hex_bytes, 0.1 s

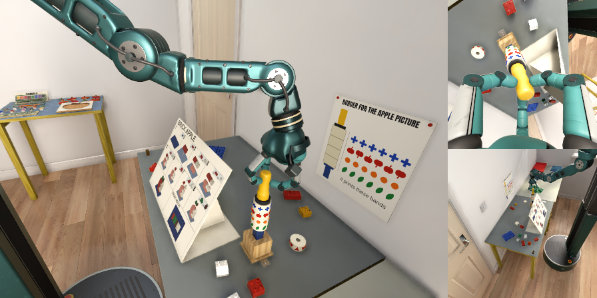R 106 319 437, -23 96 15, -81 -27 51, 24, tips 0 -18 137, 19 11 137, -19 11 137. Base. Camera 1304, 1 47 88, 100 -2 0

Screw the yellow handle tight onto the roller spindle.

7FC8017FF80074BA72F2E8008557C47917C37A686A7C27A5800800800
